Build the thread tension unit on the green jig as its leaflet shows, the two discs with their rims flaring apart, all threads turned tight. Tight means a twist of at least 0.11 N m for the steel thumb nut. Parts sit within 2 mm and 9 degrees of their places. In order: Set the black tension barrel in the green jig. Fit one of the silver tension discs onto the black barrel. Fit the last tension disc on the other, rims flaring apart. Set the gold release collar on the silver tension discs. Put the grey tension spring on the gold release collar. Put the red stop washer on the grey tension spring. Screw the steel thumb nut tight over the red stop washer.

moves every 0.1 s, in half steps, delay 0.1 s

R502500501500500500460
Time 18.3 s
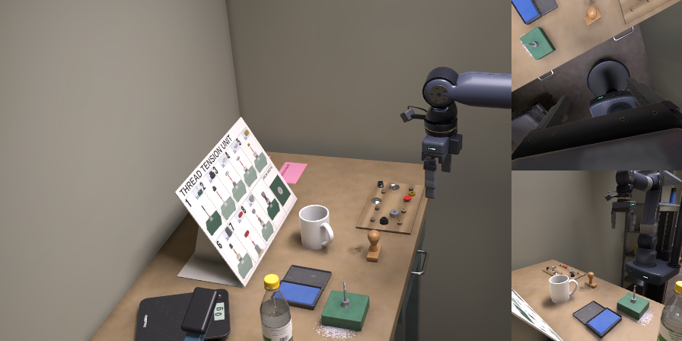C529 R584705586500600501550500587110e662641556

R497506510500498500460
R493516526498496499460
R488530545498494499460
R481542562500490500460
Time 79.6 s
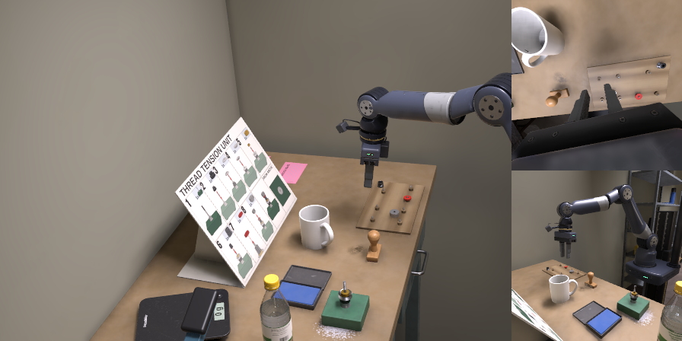C529 R554740655491600502522500598030e618662597

R530500599503502504500
R530500599503502504500
R531502597503502504500
R530516594
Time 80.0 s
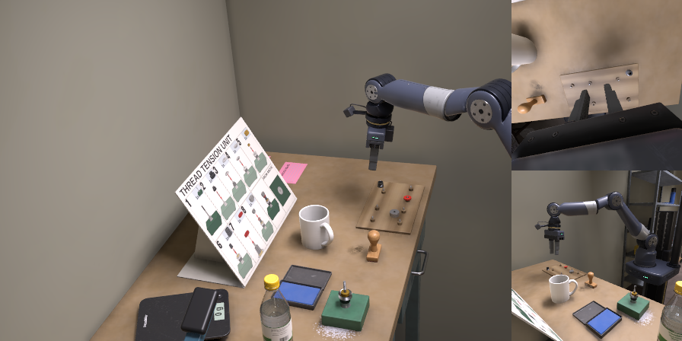C529 R560740677488599502523500597030e619671610

R528536586501502503500
R518562561500502504500
R511582535
R506578514503500504500
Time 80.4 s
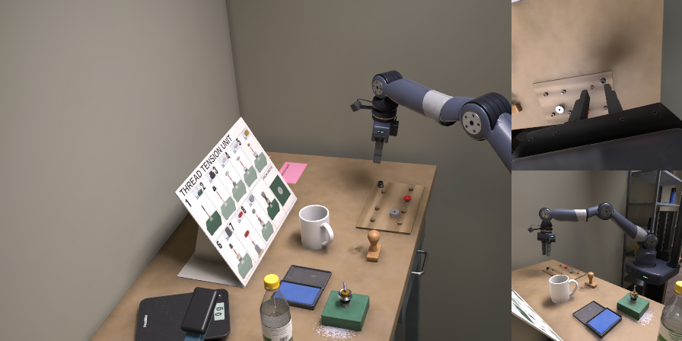C529 R566748695486599503524501597030e619685622

R503564504
R501540498502502501500
R499524497
R501510498
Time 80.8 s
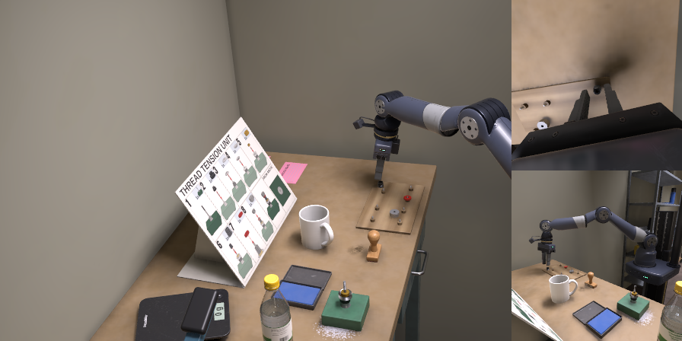C529 R567762697485599504525500597030e619689624

hold
hold
R501498498
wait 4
R502498496
R501498494
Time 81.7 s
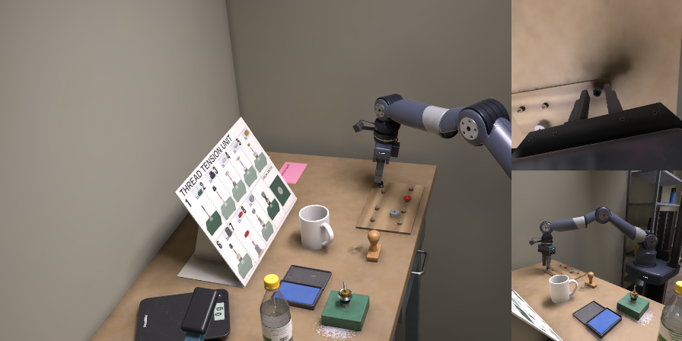C529 R566764697485599504525500597030e618689624

hold
R501498498
hold
hold
R504504497
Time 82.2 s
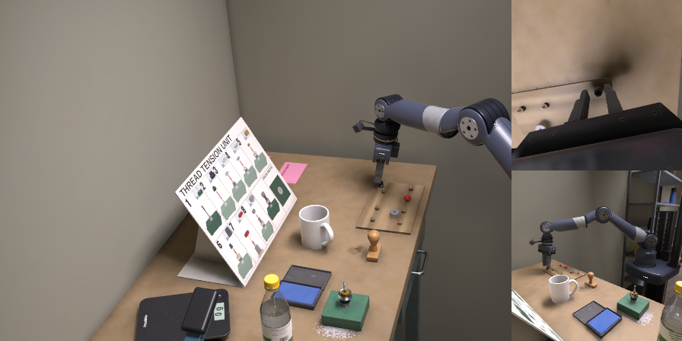C529 R566764697485599504525500597030e618689624

R505510496
R502512496
R501512498
R501514498
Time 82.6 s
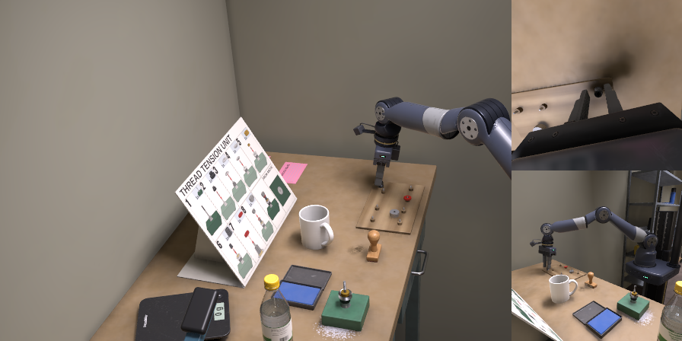C529 R566766696485599504525500597030e618689624

R503514499
R501510498
R501506498
hold
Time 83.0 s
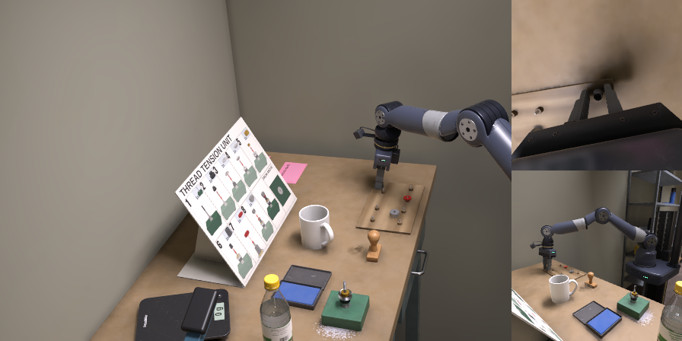C529 R566769696485599504525500597030e618690625

hold
R504498497500500500482
hold
hold
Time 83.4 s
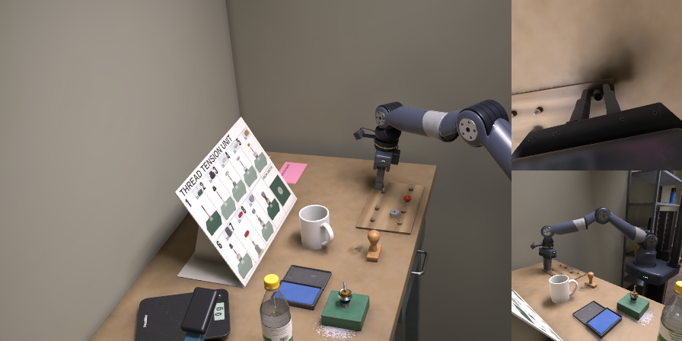C529 R567770696485599504525500597021e618690625

hold
hold
R501500498500500500493
R501500498500500500504
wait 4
R501480498
R501458498
R500430500
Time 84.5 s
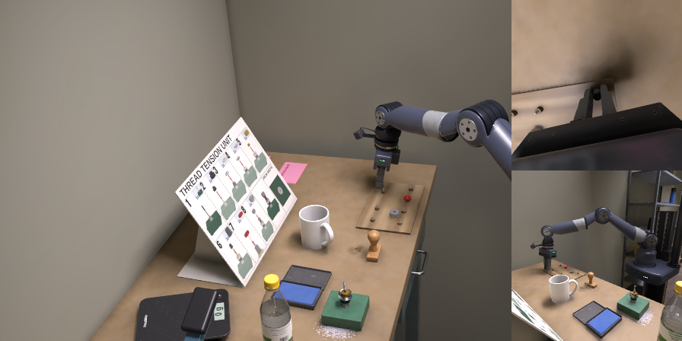C529 R567768696485599504525500597017e618690625

R499412497
R498404483
R492408462
R482430434500498500500
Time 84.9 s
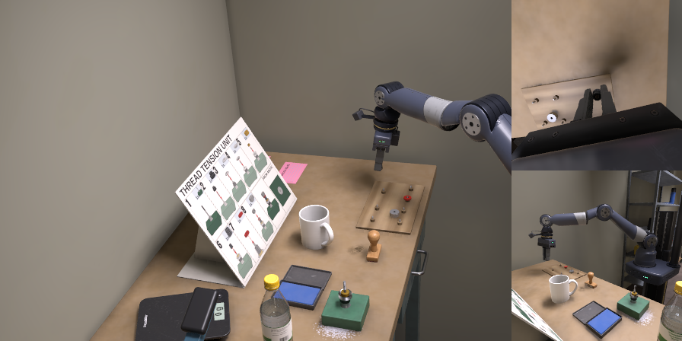C529 R566751695485599504525500597017e619684622

R474460410500498500500
R471480399
R473492396
R473498396
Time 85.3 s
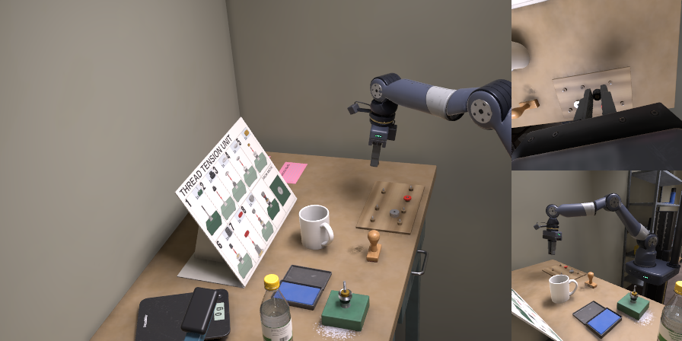C529 R561741678485599504524500597017e620670609

R472498398
R472498398
R471498395
R472498393
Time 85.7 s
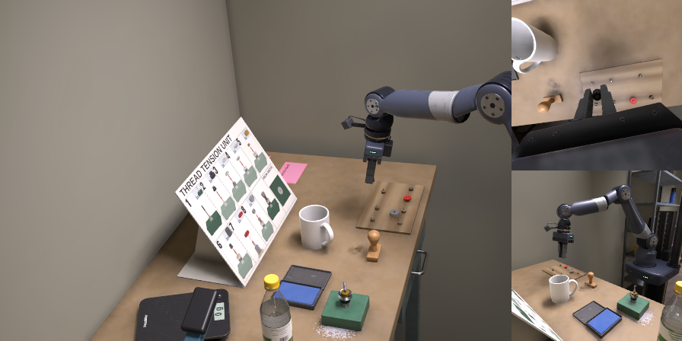C529 R554741655485599504524500597017e620661596

R473498396
R473498399
R472498398500498500500
R470498397
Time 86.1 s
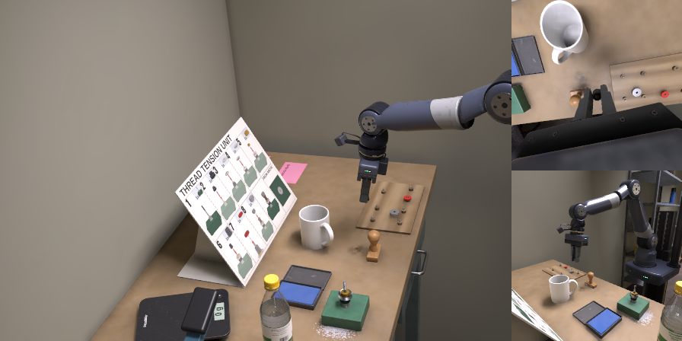C529 R547741632485599504524500597017e621655584

R472498398
R473498399
R473498396
R472498398
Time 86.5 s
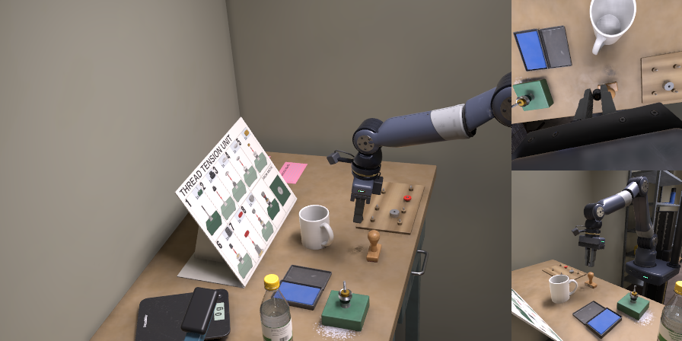C529 R540741609485599505524499597017e620653574

R472498398
R472500398
R473500399
R472500398
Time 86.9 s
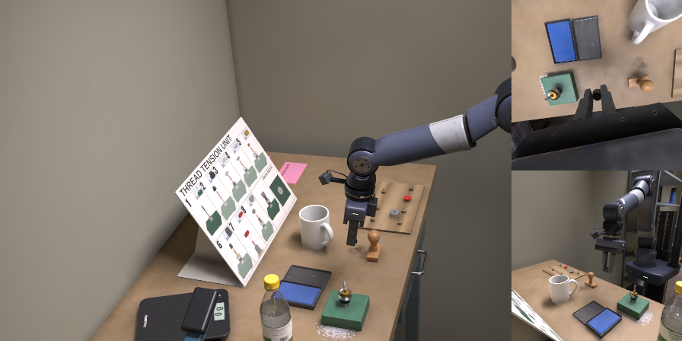C529 R533741587485599504524499597017e618652566

R473500400
R479506419498498499500
R484510440
R490512463
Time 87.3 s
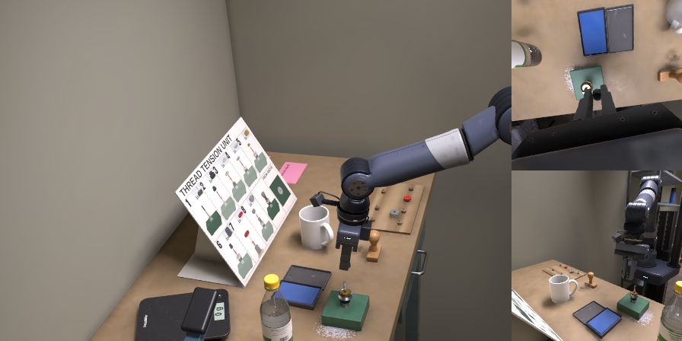C529 R527742566485599504523499597017e614654559

R497512480
R501508494
hold
hold
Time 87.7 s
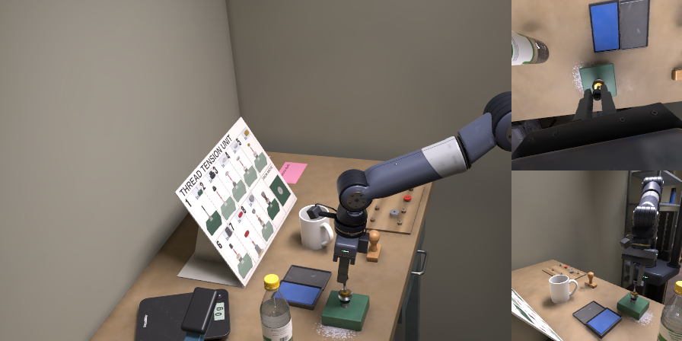C529 R525744560485599504523500597017e611655557

hold
hold
hold
R503498504
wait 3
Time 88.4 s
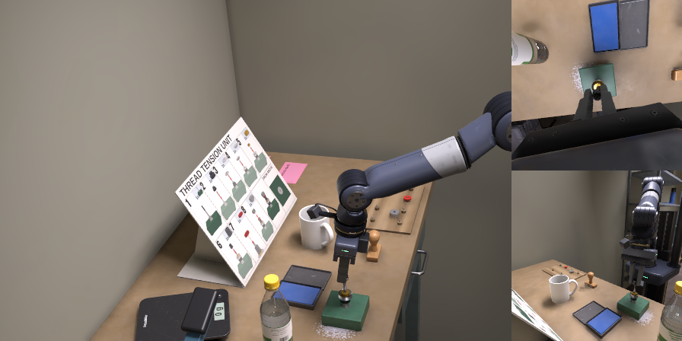C529 R525744561485599503523500597017e612655557

R504500502
R504504502
R502506501
R502506501
R502508501
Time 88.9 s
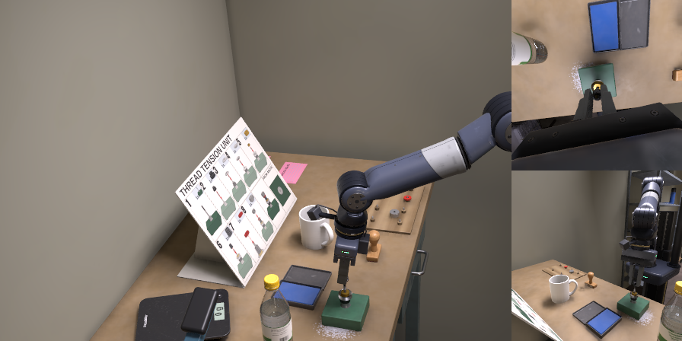C529 R525746561485599503523500597017e611655557

R502508501501500503500
R504510502
R504510502500500500500
R504510502
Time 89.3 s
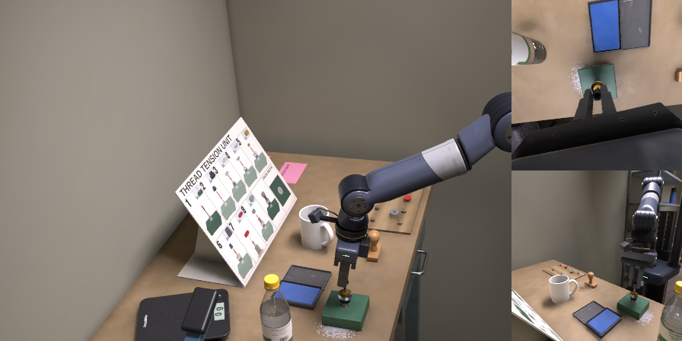C529 R525748561484599504523500597017e611656557

R504510502
R504510502
R504508502
R504510502
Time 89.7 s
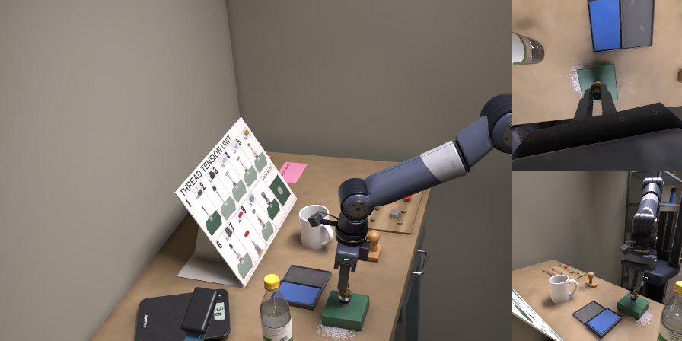C529 R525750561484599504523500597017e610656557

R504510502
R504510502
R504508502
R504506502
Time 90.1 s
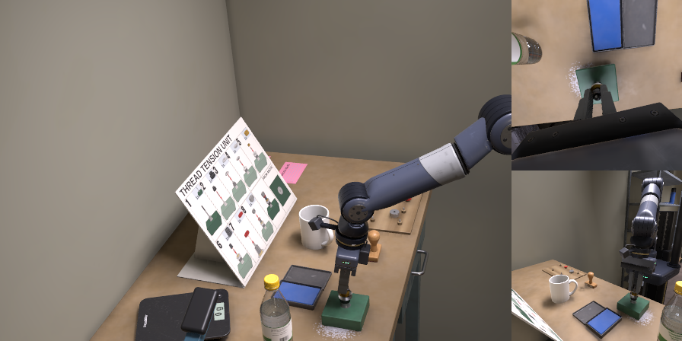C529 R525752561484599504523500597017e609657557

R504504502
R504504502
hold
R504502502
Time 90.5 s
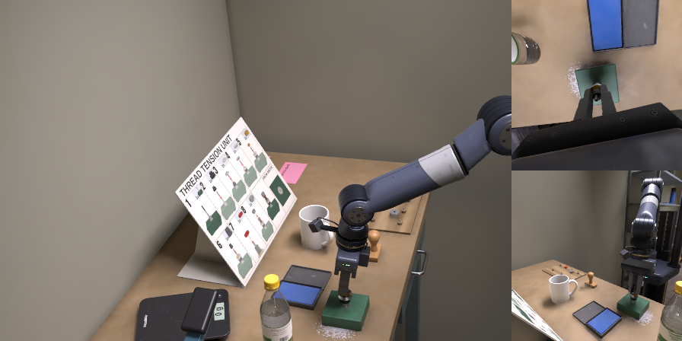C529 R525754561484599504523500597017e609657557

hold
hold
R504500502500500500511
hold
hold
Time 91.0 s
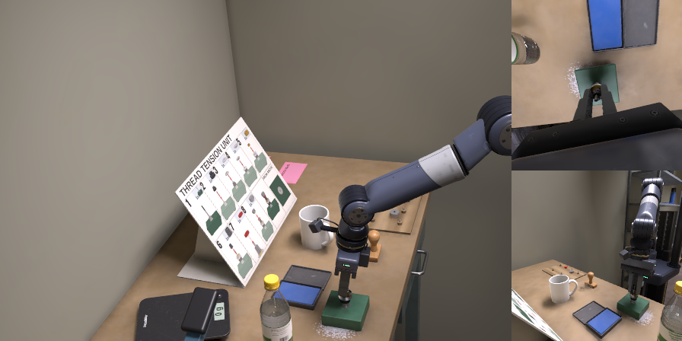C529 R525754561484599504523500597023e609657557

hold
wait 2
R502478501
R503456504500500500505
R508436511
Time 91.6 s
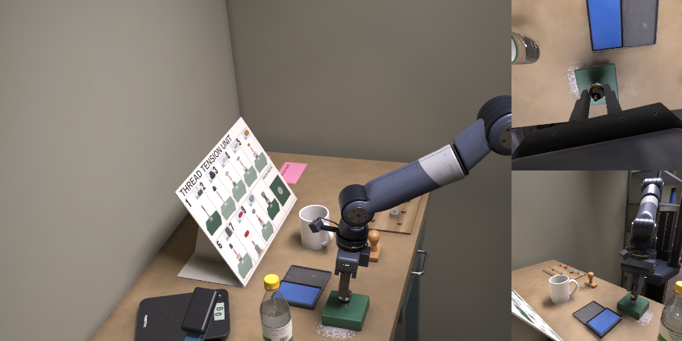C529 R525753561484599504523500597028e609657557

R514430525499500497500
R530448556499498497500
R544474585499498497500
R553490599499498497500
